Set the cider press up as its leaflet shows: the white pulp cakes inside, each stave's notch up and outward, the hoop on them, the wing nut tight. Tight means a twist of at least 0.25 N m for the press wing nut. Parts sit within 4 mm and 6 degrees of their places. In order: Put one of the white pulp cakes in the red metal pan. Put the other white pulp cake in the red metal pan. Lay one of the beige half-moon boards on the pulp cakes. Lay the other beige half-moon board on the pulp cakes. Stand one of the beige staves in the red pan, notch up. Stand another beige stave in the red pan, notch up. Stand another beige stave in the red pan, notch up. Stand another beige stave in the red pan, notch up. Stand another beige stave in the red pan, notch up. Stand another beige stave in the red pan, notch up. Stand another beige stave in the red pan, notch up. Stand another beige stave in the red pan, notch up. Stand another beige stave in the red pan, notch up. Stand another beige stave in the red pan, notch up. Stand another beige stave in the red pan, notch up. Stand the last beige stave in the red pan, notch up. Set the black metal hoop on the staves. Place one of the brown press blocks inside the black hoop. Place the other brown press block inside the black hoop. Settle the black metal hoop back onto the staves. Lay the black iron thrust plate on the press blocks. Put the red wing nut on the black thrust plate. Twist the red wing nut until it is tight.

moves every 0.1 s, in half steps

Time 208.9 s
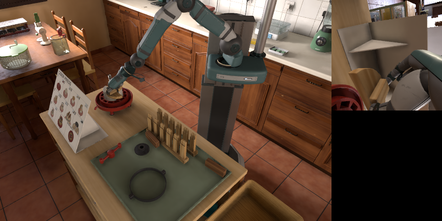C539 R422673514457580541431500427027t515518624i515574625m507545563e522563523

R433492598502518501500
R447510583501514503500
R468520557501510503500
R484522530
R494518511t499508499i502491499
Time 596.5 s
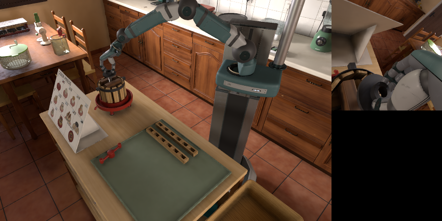C539 R417659541499600499402499520026t515526624i521568626m503566625e526572524

R500508500
R500508500
R500508498
R502508498
R502508500
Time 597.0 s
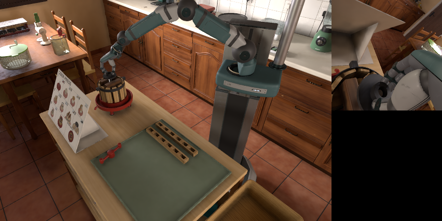C539 R417662541498600499402499520026t515526624i521568626m503566625e525573524

R502510500
R500510500
R500510500
R500508500
R502508500
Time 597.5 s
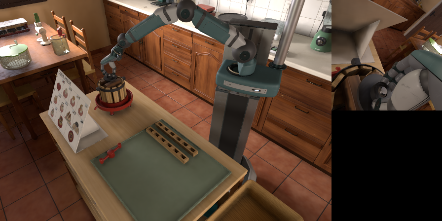C539 R417666541499600499402499520026t515526624i521568626m503566625e525575525

R502508500
R500508500
R500510500
R502508500
R502508498
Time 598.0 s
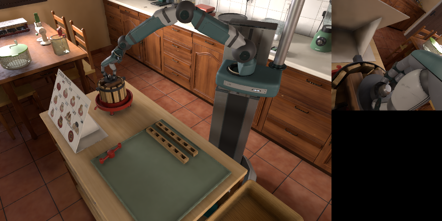C539 R417669541499600499402499520026t515526624i521568626m503566625e524576525

hold
R500502500
hold
hold
R500498500
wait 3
R500500500t501519495i500486496m501494498
Rt500507498i500495498m500498499
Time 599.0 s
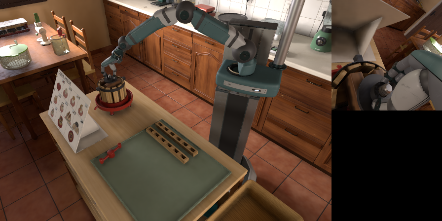C539 R417669541499600499402499520026t515526624i521568626m504566625e524576525

Rt500499500i500501500m500501500
Rt500497500i499503500m500503500
Rt500496500i499505500m500505500
Rt500491500i500509500m500511500
Rt500493500i500506500m500508500
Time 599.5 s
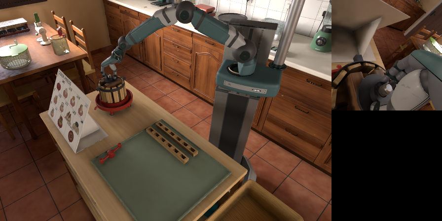C539 R417669541499600499402499520041t515519625i521576626m503574626e524576525

Rt500496500i501502500
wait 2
Rm501500500
R500492500
R502484500t501501500
R502472500
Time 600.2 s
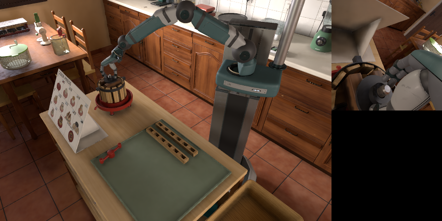C539 R417667541498600499402499520045t515517624i521576626m504577625e524575525

R502462500
R500462500
R500472500
R500484500
hold
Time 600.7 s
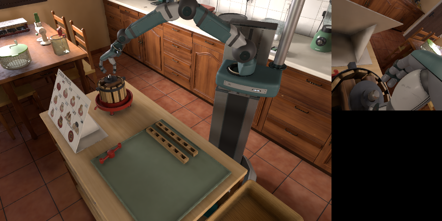C539 R417659541498600499402499520044t515517624i521576626m504577625e526572524

hold
hold
R503500488t500498500i500502500m500502500
R506500471498498500500
R513500439498494502500
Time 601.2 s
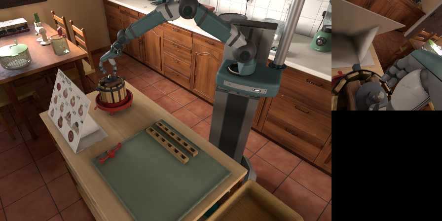C539 R418659537498600498402499519047t515516624i521578626m504578625e527571523

R520500408496492501500
R529500388494490501500
R538500375494490501500
R545500371492488500500
R549498371492488498500
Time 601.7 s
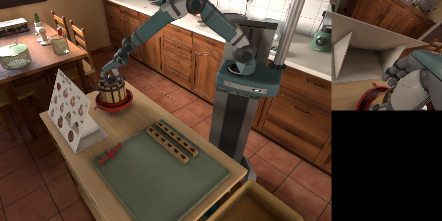C539 R428660505498600492400498510048t515516624i521578626m504579625e532563512

R552500376492488498500
R555502381492488498500
R547514387492490498500
R531530394492490498500
R507554403494490499500
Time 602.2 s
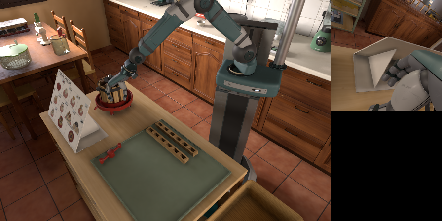C539 R439664475500599486400500499048t515516624i521578626m504579625e537558501

R487572409494492499500
R476586411494492499500
R472590412496492501500
R472592414496494501500
R474592414494494501500
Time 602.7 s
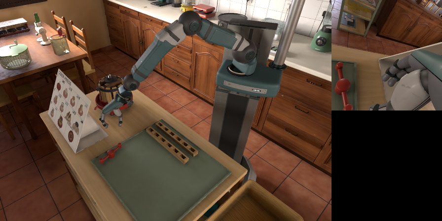C539 R432688452502598482400501492048t515516624i521578626m504579625e525577489

R480588416496494501500
R482580422496494501500
R486560442
R492538461498498502500
R496518481
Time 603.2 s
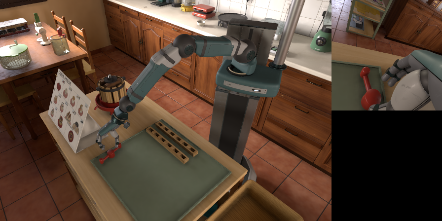C539 R429704436503598480401501488048t515516624i521578626m504579625e519598480

hold
R500500500500500502500
hold
R500500500
R500504500
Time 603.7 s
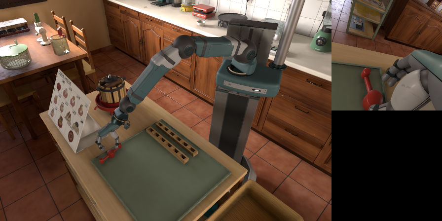C539 R428704435502598479401500488048t515516624i521578626m504579625e519599480

R500516500
R500528500
R498536500
R500536500
R500522500
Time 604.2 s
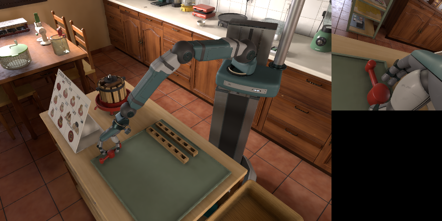C539 R429713435503598479401500488048t515516624i521578626m504579625e518605479

hold
hold
Rt500506500i500494500m500495500
hold
Ri500494500m500495500
Rt500504500i500494500m500495500
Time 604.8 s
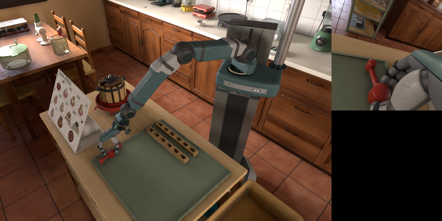C539 R428713435502598479401500488038t515521624i521572626m504574625e518605479

Rt500504500i500494500m500495500
Rt500504500i500494500m500495500
Rt500505500i500499500m500495500
Rt500499500m500495500
Rm500495500
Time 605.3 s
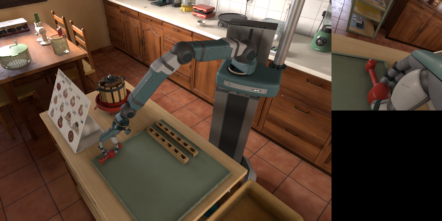C539 R428713435502598479401500488030t515523625i522569626m504567626e518605479

Rt500503499i499496499m500499499
Rt501513498i499491498m500498499
Rt501520495i499487497m500496498
Rm500495498
Rt502518495i500487496
Rm500494498
Rt502518495
Rt502519495i499487496
R500498500t502520495i499486496
R500488500
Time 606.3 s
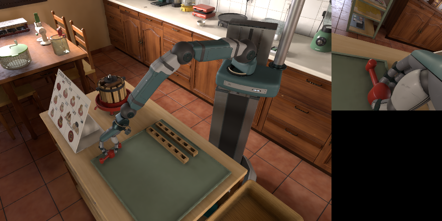C539 R428713435502598479401500488026t515525624i522567625m504565625e518605479

R500476502t502521494
R500454508t503522494i499485496m500494498
R504432519500502500500t503524492i499483495m500493497
R508414539500506500500t503525492
R514406558500508500500
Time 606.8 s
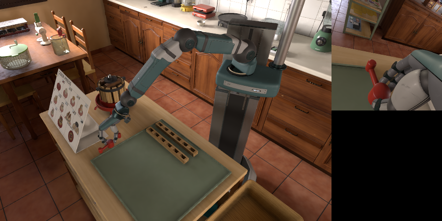C539 R430696442501598479400499491025t515526624i522567626m504565625e520592482

R519400574500510498500
R523396583500512498500
R524394585500512498500
R526394586500512498500
R529396584500512498500
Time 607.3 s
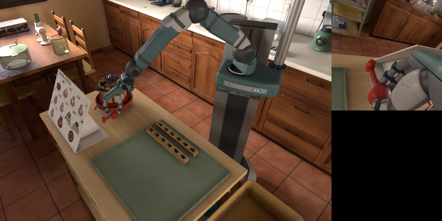C539 R436668464499598479400500502025t515526624i522567626m504565625e532566494

R527400584500512498500
R511414588500514500500
R496434595500516500500
R471460604500518498500
R450480614500520498500
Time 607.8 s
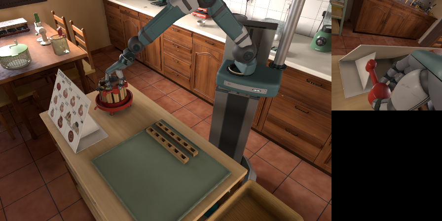C539 R434651489496598479402500518025t515526624i522567626m504565625e541554505

R444494623500520498500
R446498627502520500500
R451498632502522502500
R456498636500522502500
R464500635500520500500
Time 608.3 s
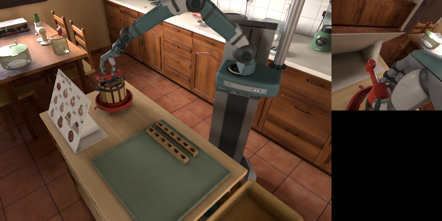C539 R421651523493598480407500537025t515526624i522567626m504565625e533562516

R471504625500518500500
R481510596500514502500
R490518565502510502500
R495518534
R499516512
